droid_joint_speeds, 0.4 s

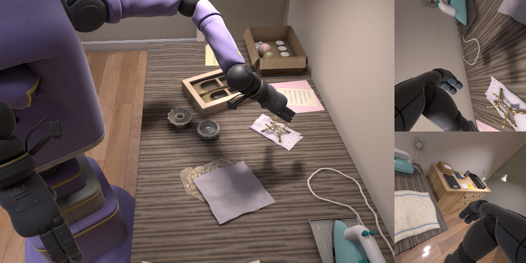R joints 110 9 -98 87 -112 78 -99, 552 15 359, 0 0 -100, 100 0 0, 83, tips 17 -11 104, 26 92 107, 7 92 107. L joints -3 82 -14 96 23 -62 34, 394 682 163, -26 64 -73, -95 -29 8, 74, tips 17 5 106, 26 -85 107, 7 -85 107. Torso joints 372. Camera 867 75 841, -57 37 -73, 55 84 0

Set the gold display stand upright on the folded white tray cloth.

[0.00, 0.00, 0.00, 0.00, 0.00, 0.00, 0.00, 0.00, 0.000, 0.000, 0.000, 0.000, 0.000, 0.000, 0.000, 0.000, 0.000, -0.01, 0.02, 0.00, 0.02, 0.01, -0.01, 0.01, 0.10, 0.000, 0.000, 0.000, 0.000, 0.000, 0.000, 0.000, 0.000, 0.000, 0.000]
